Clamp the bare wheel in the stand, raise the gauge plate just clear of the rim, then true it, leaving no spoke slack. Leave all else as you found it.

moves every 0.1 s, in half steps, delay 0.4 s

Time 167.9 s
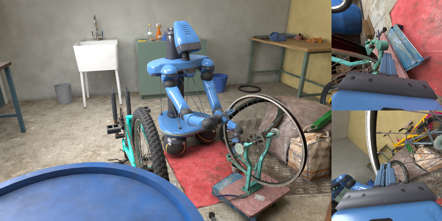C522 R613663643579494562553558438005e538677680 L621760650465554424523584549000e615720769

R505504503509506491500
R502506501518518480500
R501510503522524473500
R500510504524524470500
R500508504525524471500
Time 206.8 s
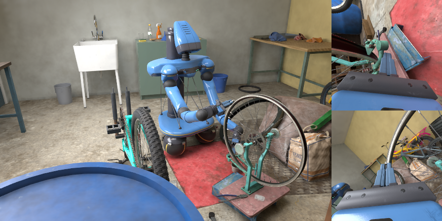C522 R607644635588481543546553429005e533683681 L621760650465554424523584549000e615720769

hold
hold
hold
hold
hold
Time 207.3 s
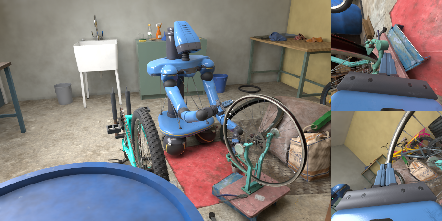C522 R607644635588481543546553429005e533683681 L621760650465554424523584549000e615720769

hold
hold
hold
hold
hold
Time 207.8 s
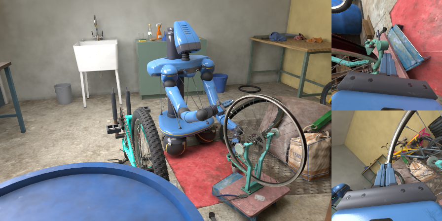C522 R607644635588481543546553429005e533682681 L621760650465554424523584549000e615720769

hold
hold
hold
hold
hold
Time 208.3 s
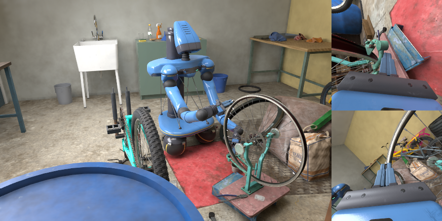C522 R607644635588481543546553429005e533682681 L621760650465554424523584549000e615720769

hold
hold
hold
hold
hold
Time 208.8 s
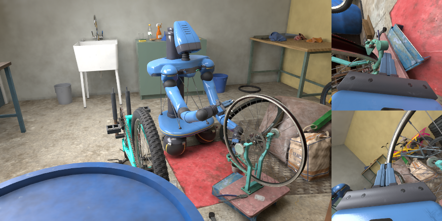C522 R607644635588481543546553429005e533682681 L621760650465554424523584549000e615720769

hold
hold
hold
hold
hold
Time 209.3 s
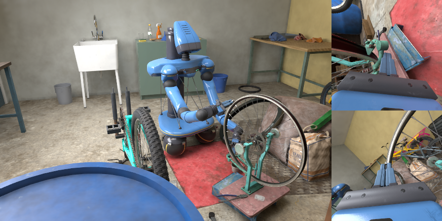C522 R607644635588481543546553429005e533682681 L621760650465554424523584549000e615720769

hold
hold
hold
hold
hold
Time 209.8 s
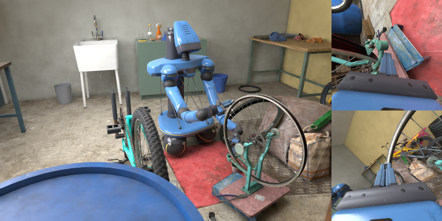C522 R607644635588481543546553429005e533682681 L621760650465554424523584549000e615720769

hold
hold
hold
hold
hold
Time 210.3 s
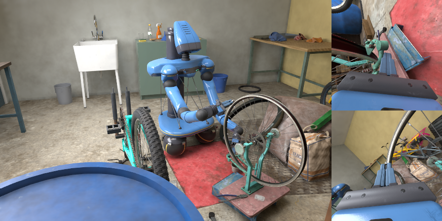C522 R607644635588481543546553429005e533682681 L621760650465554424523584549000e615720769

hold
hold
hold
hold
hold
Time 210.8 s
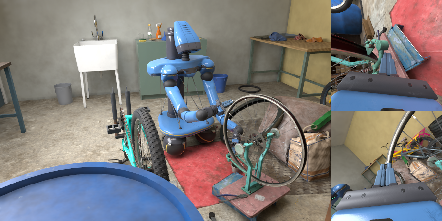C522 R607644635588481543546553429005e533682681 L621760650465554424523584549000e615720769

hold
hold
hold
hold
hold
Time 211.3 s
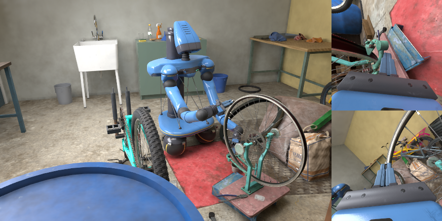C522 R607644635588481543546553429005e533682681 L621760650465554424523584549000e615720769

L500508500
L500514500
hold
L500508500
hold
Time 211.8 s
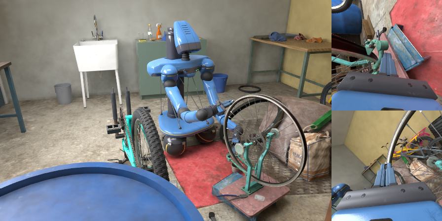C522 R607644635588481543546553429005e533682681 L621760650465554424523584549000e615720769

hold
hold
hold
hold
hold
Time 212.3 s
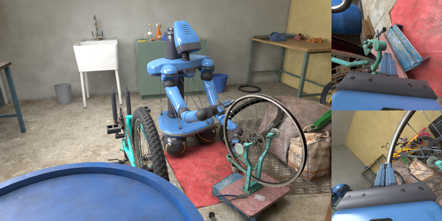C522 R607644635588481543546553429005e533682681 L621761650465554424523584549000e615720769

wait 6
R504496497492508489500 L500508500
R511490497488514477500 L501510503
R513488498485518473500 L509498521
R511486497485520473500 L521480537498498499540
R506482497485520473500 L530454528493488501540
R504482497485520473500 L533430507488478500540
R502482501487520474500 L529414489484480500540
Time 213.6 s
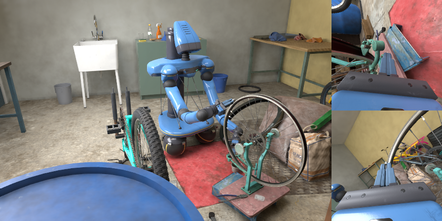C522 R609642635589472537546540421005e533688683 L622761652465554424523584549000e615721771

R500480500489520475500 L523402479482484499540
R497480501488522477500 L518396476480486498527
R495480502486524476500 L514394476479488497500
R492480502488524477500 L510396478479490497500
R491480504490524476500 L509394480480492496500
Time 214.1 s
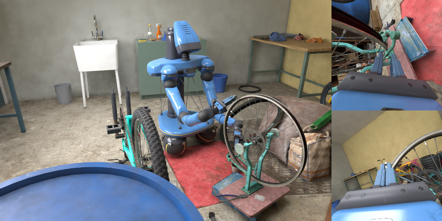C522 R610636635586455525536518408005e534696688 L630741654477545413516589542038e614726778

R489482508490524476500 L507392483480492496500
R486482508490526476500 L505392487480492498500
R485482510491526479500 L500392491480494498500
R486484513491526479500 L497392494479494497500
R487488516494528478500 L495392497477494496500
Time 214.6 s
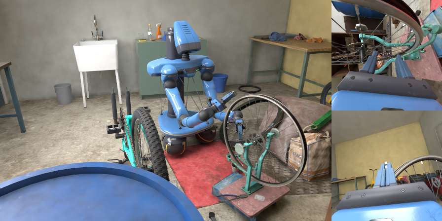C522 R608629636578439511515501401005e535704694 L633710649487527405516596525050e614723774

R486490517496530479500 L493392501479496497500
R485494523496530482500 L491392504479496497500
R487500527500530484500 L487392507480494496500
R492506535503530483500 L483396509480494496500
R496510537503530486500 L481396514477496496500
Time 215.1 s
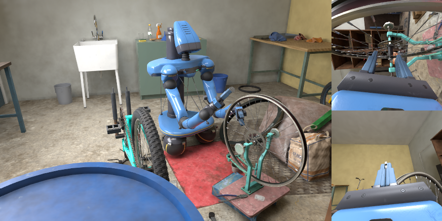C522 R604624641566425496488494401005e536713703 L632679648493508401518598506050e614719769

R498510524502518492500 L479396518478496495500
R499506506501506498500 L473398519480496496500
L467400523481496494500
L463404525480496491500
L453410527481494489500
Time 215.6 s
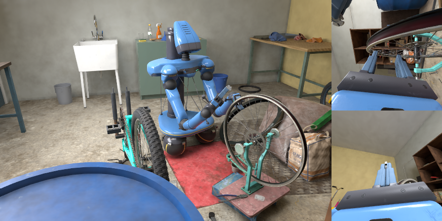C522 R601625650553417480462498408005e537722715 L627649652498487401522597487050e613714763

L442428522487490486500
L430476507500488479500
L430522491510488478500
L457528487508492486500
L485512494
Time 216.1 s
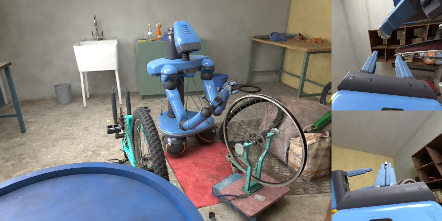C522 R601625649553418480462498408005e537722715 L615623659501471404533590473050e607709756

hold
hold
hold
hold
L500502496
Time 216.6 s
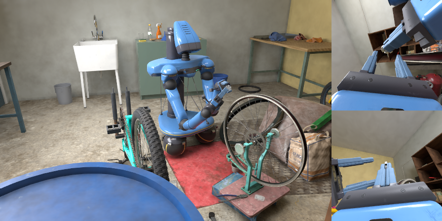C522 R601625649553418480462498408005e537722715 L605626657504475403544588479050e600709756

L498502495
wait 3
L499498477
L501492457503500499500
L500492459
L501496473
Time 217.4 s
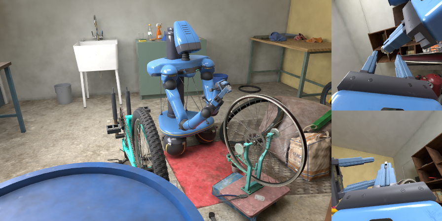C522 R601625649553418480462498408005e537722715 L605626657504475403544588479050e600709755

L500500484
L500502491
hold
hold
L499502497500500500475
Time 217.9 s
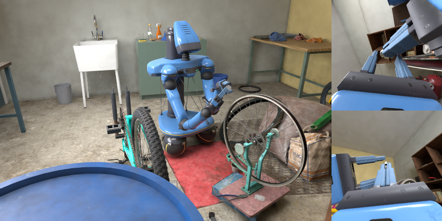C522 R601625649553418480462498408005e537722715 L606624649504476403544588480050e600704751

hold
hold
hold
hold
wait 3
R501502498500500500514
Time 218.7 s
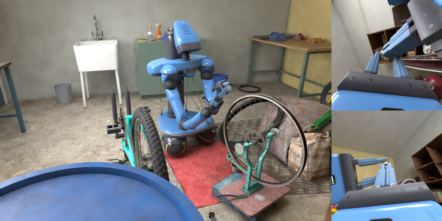C522 R601625649553418480462498408005e537722715 L606624649504476403544588480039e600704751

R501502498500500500511
hold
R499504497
R490516501
R476540505
R462534515494504499500 L515514506502498497500
R450496527480510498500 L545536523507496488500
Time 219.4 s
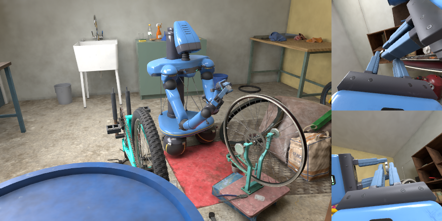C522 R602625650553418480462498408016e537722715 L606624649504476403544588480038e600704751

R446470536470514500500 L564550533511496481500
R448466540468516500500 L565552539511498476500
R447470542470518501500 L562554546512498475500
R448474544469518503500 L557554550512498475500
R452478544469516503500 L552552554510500474500
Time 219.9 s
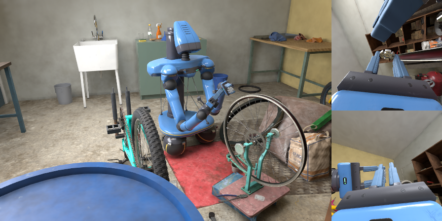C522 R591627656551415487456486411016e531726718 L614630653504480402551584485038e605708755

R456480546470516501500 L548552559510502474500
R460482547470518501500 L543552563511502472500
R460486547469518503500 L536550566509504471500
R471492536476512503500 L525538553506504476500
R487498516488506500500 L510518524
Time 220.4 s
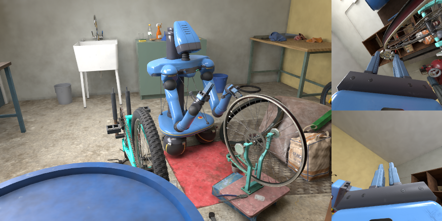C522 R577619669553415504443461428016e525727717 L629644669501489401571570493038e615718767

hold
hold
hold
B502499500
B506497501
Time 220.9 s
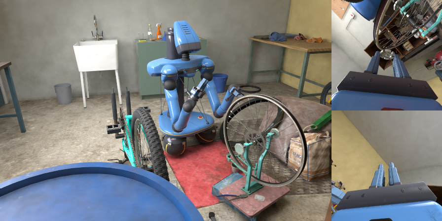C522 R571616676555417514437449442016e523727716 L634652680497495400581558495038e618723776

B513494503
B520491505
B525489507
B530486507
B535484507
B538483509
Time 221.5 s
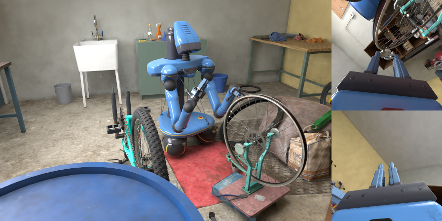C522 R572616672554417514437449442016e525727710 L636651676498494400581558495038e619723771

B539483510
B539483510
B539483510
B537483510
B534484509
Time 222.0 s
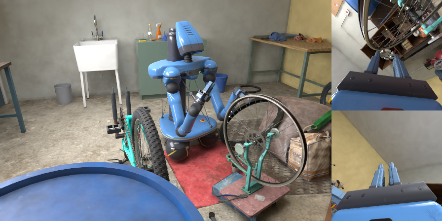C522 R581616653554417516439449440016e532727689 L644651659501495400581558498038e625723753

B530486507
B525489506
B520491505
L502502501 B514494504
B507497502
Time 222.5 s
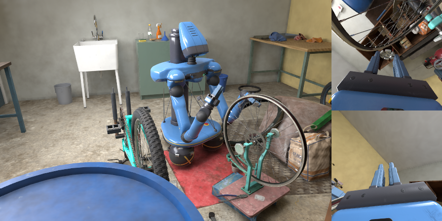C522 R591616633553417518441449437016e541727667 L654651641505495400582558501038e631723734

hold
hold
hold
hold
L544524488508494490500
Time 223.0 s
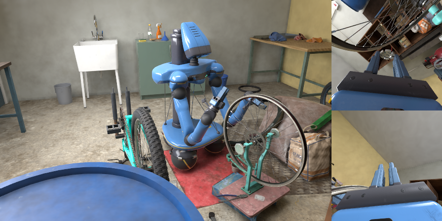C522 R595616625553417518442449437016e544727661 L658652634506495400581558502038e634723729

L584544476517486482500
L597556474520486481500
L592562475521488482500
L586570477524490481500
L581576479526492482500
